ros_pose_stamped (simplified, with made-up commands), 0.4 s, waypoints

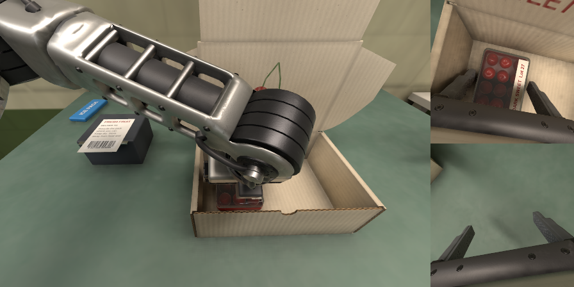R 421 -514 110, 26 36 -89, 81 -58 0, 110. L 336 -51 30, 46 0 -89, 0 -100 0, 97. Base. Head -1 41. Camera 124 -2 309, 75 -2 -66, -2 -100 0
right_pose: {position: {x: 0.4209, y: -0.5138, z: 0.1104}, orientation: {x: -0.866, y: -0.444, z: -0.205, w: 0.104}}
right_gripper: {position: 0.1100}
left_pose: {position: {x: 0.3363, y: -0.0508, z: 0.0304}, orientation: {x: -0.972, y: -0.001, z: -0.236, w: 0.002}}
left_gripper: {position: 0.0967}
base: {forward: 0.0000, left: 0.0000, turn_left: 0.000}
head: {pan: -0.020, tilt: 0.723}

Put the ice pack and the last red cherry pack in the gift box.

right_pose: {position: {x: 0.4208, y: -0.5138, z: 0.1104}, orientation: {x: -0.866, y: -0.444, z: -0.205, w: 0.104}}
left_pose: {position: {x: 0.3327, y: -0.0511, z: 0.0463}, orientation: {x: -0.973, y: -0.001, z: -0.231, w: 0.002}}
left_gripper: {position: 0.0968}
base: {forward: -0.0002, left: 0.0000, turn_left: 0.000}
head: {pan: -0.022, tilt: 0.720}
